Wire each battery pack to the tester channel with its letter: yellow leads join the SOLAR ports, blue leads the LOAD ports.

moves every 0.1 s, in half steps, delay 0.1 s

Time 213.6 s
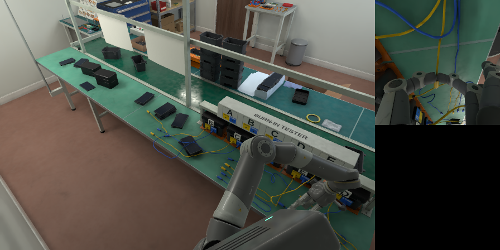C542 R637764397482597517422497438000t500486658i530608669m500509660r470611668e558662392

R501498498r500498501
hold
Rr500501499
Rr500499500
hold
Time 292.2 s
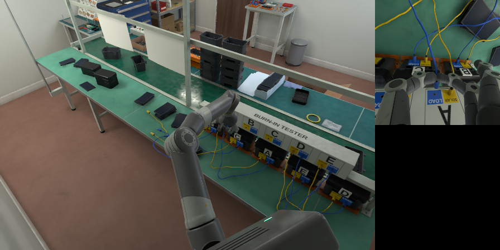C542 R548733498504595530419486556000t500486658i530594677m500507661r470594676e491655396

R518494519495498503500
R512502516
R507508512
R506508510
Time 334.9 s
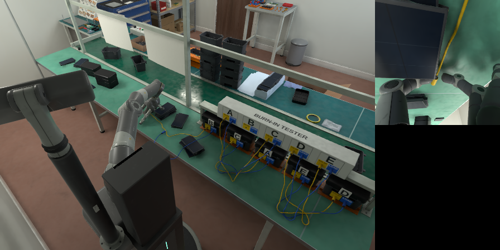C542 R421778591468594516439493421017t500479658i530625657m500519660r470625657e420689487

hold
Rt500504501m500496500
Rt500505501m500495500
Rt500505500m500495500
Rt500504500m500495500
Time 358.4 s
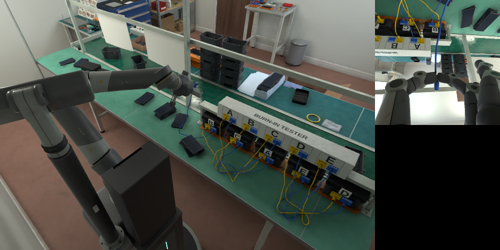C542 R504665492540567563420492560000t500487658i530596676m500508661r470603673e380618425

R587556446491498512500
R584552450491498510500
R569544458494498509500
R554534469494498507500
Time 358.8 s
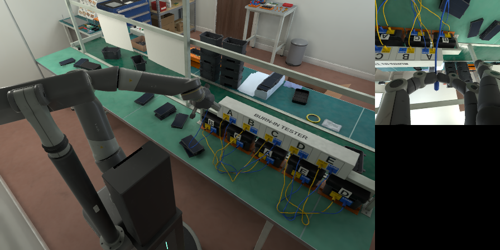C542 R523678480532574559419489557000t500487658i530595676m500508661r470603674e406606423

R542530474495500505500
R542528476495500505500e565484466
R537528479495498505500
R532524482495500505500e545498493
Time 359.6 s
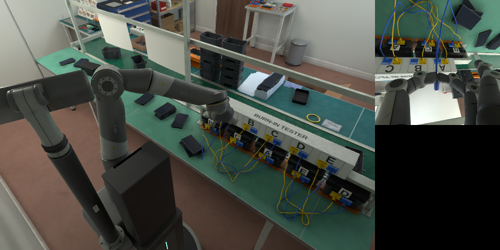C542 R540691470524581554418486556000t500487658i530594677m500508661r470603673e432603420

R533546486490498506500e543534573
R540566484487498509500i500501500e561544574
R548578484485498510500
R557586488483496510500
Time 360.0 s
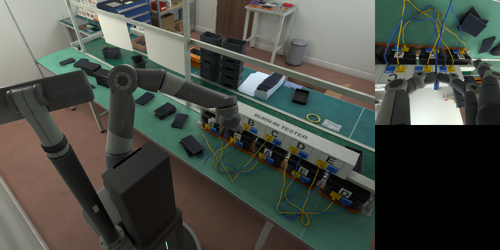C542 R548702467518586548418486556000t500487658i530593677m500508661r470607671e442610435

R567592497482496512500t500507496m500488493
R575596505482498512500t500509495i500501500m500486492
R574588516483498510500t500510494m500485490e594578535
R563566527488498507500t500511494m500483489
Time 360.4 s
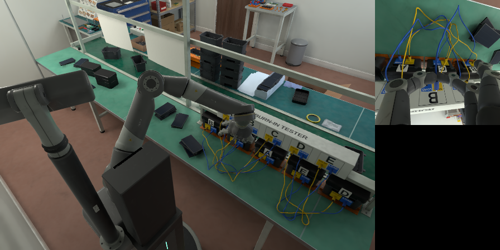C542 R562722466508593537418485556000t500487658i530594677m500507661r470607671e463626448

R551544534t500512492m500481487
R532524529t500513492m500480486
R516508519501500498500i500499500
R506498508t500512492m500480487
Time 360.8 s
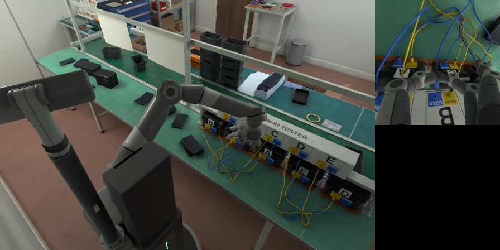C542 R574734472504595531418485555000t500487658i530595676m500507661r470607671e476638452

Rt500509495i500499500m500485491
Rt500506496i500499500m500489494
hold
Ri500501500
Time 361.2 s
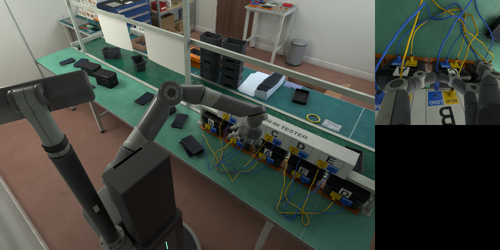C542 R574734473505595531418486555000t500487659i530593677m500508661r470607671e477639452

hold
hold
R503496505495500503500
R508496510492500506500
R510496511490500506500
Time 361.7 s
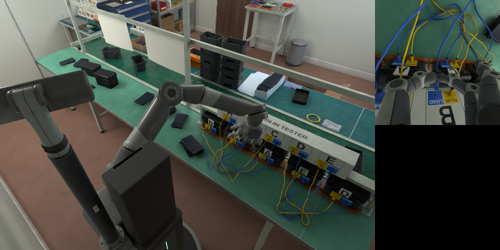C542 R575733474503596529418486556000t500487659i530595677m500508661r470607671e477640452

R510496511490500508500
R507494512490498508500
R510496511490500508500
R510496511490500508500
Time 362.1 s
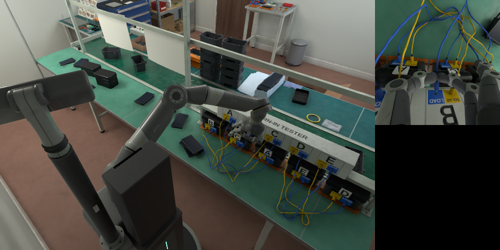C542 R577732476498598522419486557000t500487659i530595677m500508661r470607671e481644452

R510496511490500506500
R510496511490500506500
R508496510492500506500
R506502508495500503500
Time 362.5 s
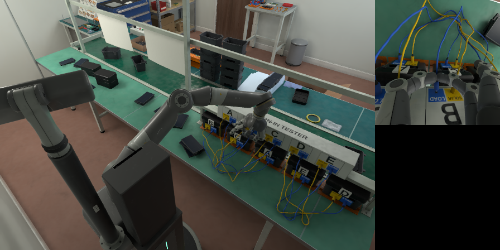C542 R579732478493599514420486558000t500487659i530595677m500508661r470607671e487649452

R505508512
R507512514
R507512512
R507506512m500490494
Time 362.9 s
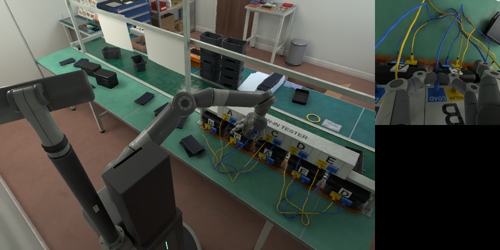C542 R580734481492599512420486558000t500487659i530595677m500508661r470607671e490653452

R505498512t500504497i500505497m500493496r500503498
R501492513i500509495r500506496
R498488516t500505497i500511494m500492495r500506495
R501488521t500506497m500491495r500505496
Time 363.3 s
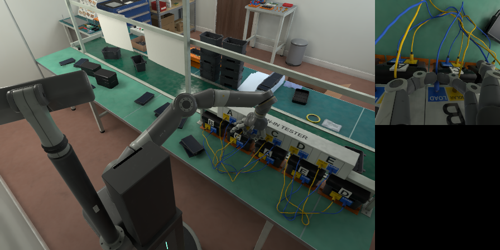C542 R581734482492599512420486558000t500486659i530601673m500508661r470611668e491655451

R506492522t500507496i500505497m500490494
R509496521i500503498r500505496
R510496525t500508495m500489493
Rm500488493
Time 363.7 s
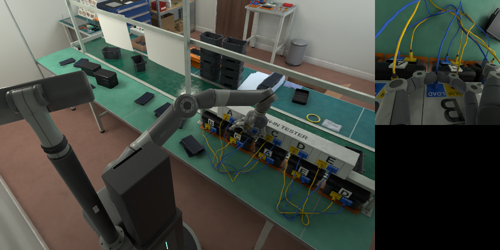C542 R581733484492599511420486559000t500486659i530607669m500508661r470610669e492656451

Rt500509495m500487492
Rt500509494i500499501m500486491r500504497
hold
Rt500510493i500497502m500485490r500503498
hold
Rt500511493i500496502m500484489r500502499
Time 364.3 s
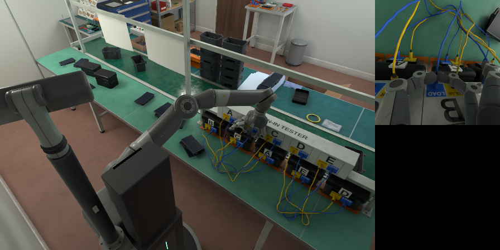C542 R581733484492599511420487559000t500486659i530607670m500508661r470611668e492656451

R500498508
R496500501t500509495m500486492r500499500
R494500498t500503498i500501500m500495497r500501500
R496498499500498500500t500499500i500502499m500501500r500501500
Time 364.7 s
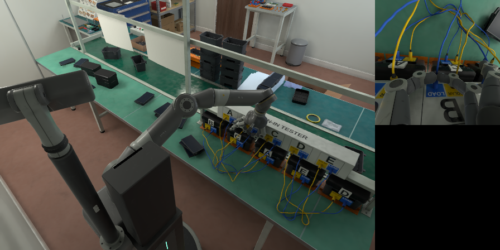C542 R581733484492599512420486559000t500486659i530603672m500508661r470612668e491655451

Rt500498500m500503500
Rt500496499m500504500
Rt500495500m500505500
Rt500493499i500510494m500510499r500506495
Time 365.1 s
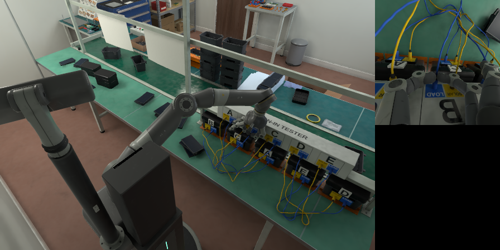C542 R580733484492599512420486558002t500484659i530605671m500510661r470612668e491655451

Rt500496499i500514491m500508499r500510492
Rt500498499i500514490
Ri500510492r500509493
R499498498r500508493
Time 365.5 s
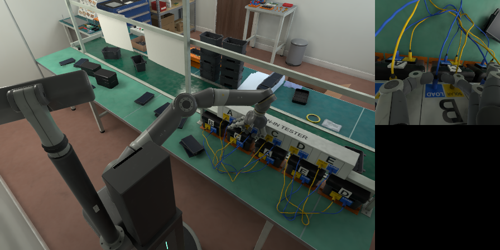C542 R580733484492599512420486558016t500479658i530618663m500518660r470617664e491655451

R487496486i500504497r500505495
R476488473i500502498r500503497
R464474457t500501500
R457464445t500496500i500502498m500504500
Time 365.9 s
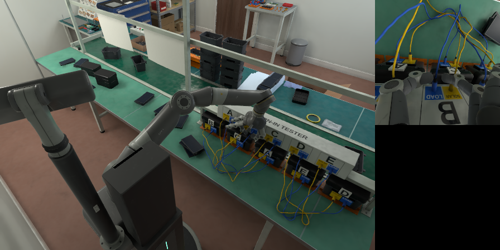C542 R578732481492599512420486558017t500479658i530624658m500519660r470624658e487651452

R454462426503502495500t500488500m500512500
R454466409507504489500t500482504m500520507
R455470397507506487500t500483509m500517509
R458476392508508486500
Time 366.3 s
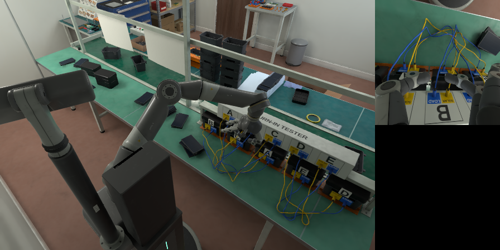C542 R568724465497599516420488559037t500469659i530623659m500530662r470624657e474636451

R458480392507506483500
R458478392507506483500
R458478392508506484500t500499500
R460480392508506484500
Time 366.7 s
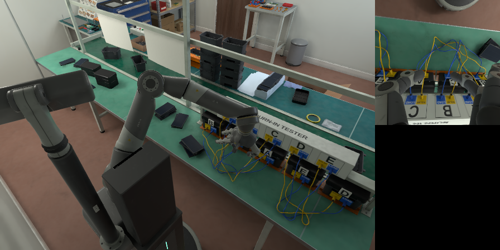C542 R559719441511597523422494562059t500458668i530623659m500540669r470624657e460621444

R465482406506506487500
R471486424505504489500
R480492449502502492500
R489494472501502496500
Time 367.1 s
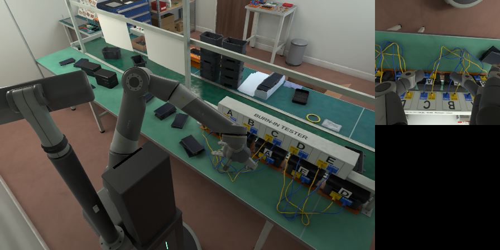C542 R552715420523593528424499565060t500458667i530623659m500540669r470624657e451611433

R496496491
hold
hold
hold
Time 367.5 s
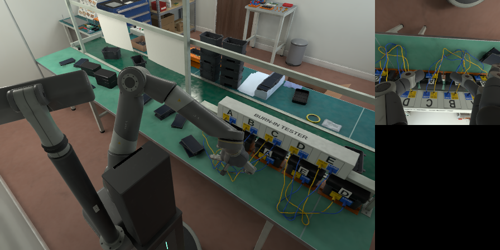C542 R550714416525593529424500565059t500458667i530623659m500540669r470624657e450610431

hold
hold
hold
hold
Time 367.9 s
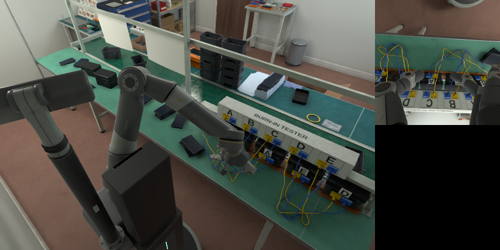C542 R550714416525593528424500565059t500458667i530623659m500540669r470624657e450610431

hold
hold
hold
hold
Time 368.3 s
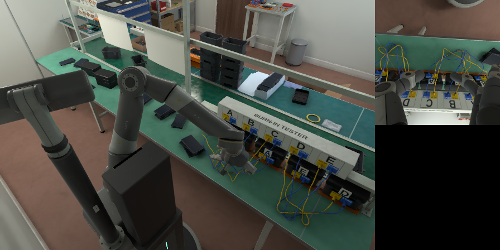C542 R550714416525593528424500565059t500458667i530623659m500540669r470624657e450610431

done
